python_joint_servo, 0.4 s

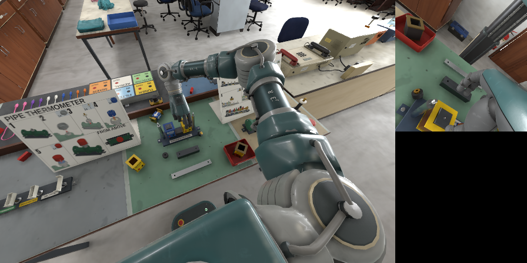R joints 92 29 -112 73 -57 97 42, 502 -136 145, 1 0 -100, -100 5 -1, 62, tips 15 8 125, 24 85 126, 6 85 126, -10 42 59, -21 39 54. Torso joints 799. Base. Head -24 57. Camera 119 -31 656, 49 -22 -84, -41 -91 0
arm.servo_j([1.599, 0.505, -1.958, 1.277, -0.995, 1.689, 0.739])
arm.gripper.move(0.062)
arm.move_thumb(0.015, 0.008, 0.125)
arm.move_index(0.024, 0.085, 0.126)
arm.move_middle(0.006, 0.085, 0.126)
arm.move_ring(-0.010, 0.042, 0.059)
arm.move_little(-0.021, 0.039, 0.054)
torso.move(0.799)
base.move(0.000, 0.000, 0.000)
head.move(-0.420, 1.001)

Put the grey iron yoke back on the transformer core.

arm.servo_j([1.583, 0.590, -1.968, 1.617, -1.025, 1.525, 0.959])
arm.gripper.move(0.063)
arm.move_middle(0.006, 0.086, 0.126)
arm.move_ring(-0.010, 0.039, 0.064)
arm.move_little(-0.021, 0.039, 0.057)
